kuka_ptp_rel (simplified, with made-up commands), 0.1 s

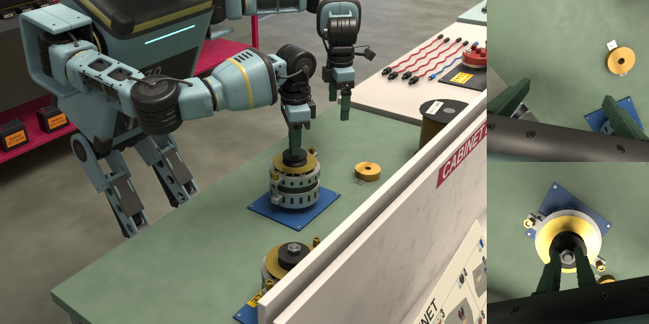R joints 108 6 -78 74 79 -98 19, 544 11 158, 0 -1 -100, -74 68 0, 21. L joints 118 52 -94 104 -90 88 -80, 501 271 153, 0 1 -100, 73 -68 -1, 110. Torso joints 408. Base. Camera 1195 -890 784, -58 64 -51, 76 65 -5

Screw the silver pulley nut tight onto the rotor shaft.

R: PTP_REL {A1 -0.64, A2 0.04, A3 0.95, A4 0.19, A5 -0.80, A6 -0.42, A7 10.49}
R: GRIP(0.0)
